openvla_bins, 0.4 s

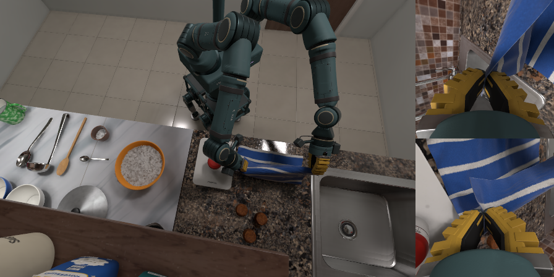R 131 112 742, 53 39 75, 79 9 -61, 0. L 393 114 677, -4 96 29, 8 -28 96, 0. Camera 840, -3 -34 -94

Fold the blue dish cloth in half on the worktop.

126 143 124 131 134 131 0 123 158 116 111 118 113 0
